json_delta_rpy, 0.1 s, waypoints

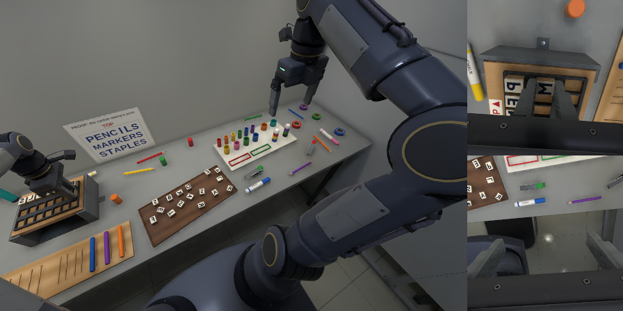R 336 -365 376, 0 0 -100, 0 -100 0, 110. L 560 329 109, 0 0 -100, -100 -1 0, 23. Base. Camera 41 -36 648, 58 -30 -76, -46 -89 0

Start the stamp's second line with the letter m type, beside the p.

{"right": {"position": {"x": -0.4, "y": 0.0, "z": 0.6}, "rotation": {"roll": 0.0, "pitch": -0.1, "yaw": 0.0}}, "left": {"position": {"x": -0.2, "y": -0.7, "z": -1.8}, "rotation": {"roll": 0.1, "pitch": 0.1, "yaw": 0.4}, "grip": 0.28}, "base": {"forward": 0.0, "left": 0.1, "turn_left": 0.0}}
